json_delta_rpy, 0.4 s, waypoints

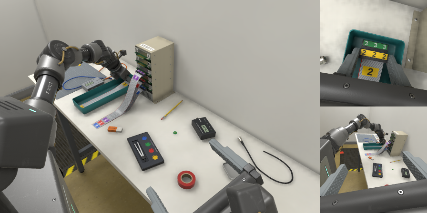R 314 -61 435, 5 98 -20, 94 2 35, 110. L 545 796 31, 50 12 -86, 24 -97 0, 54. Base. Camera 175 -240 748, 36 68 -64, 88 -48 -1

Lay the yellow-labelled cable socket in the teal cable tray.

{"right": {"position": {"x": -0.2, "y": -0.2, "z": 0.0}}, "left": {"position": {"x": 1.1, "y": 0.2, "z": -7.0}, "rotation": {"roll": 0.1, "pitch": -0.2, "yaw": 0.0}, "grip": 0.41}, "base": {"forward": 0.1, "left": 0.0, "turn_left": 0.0}}
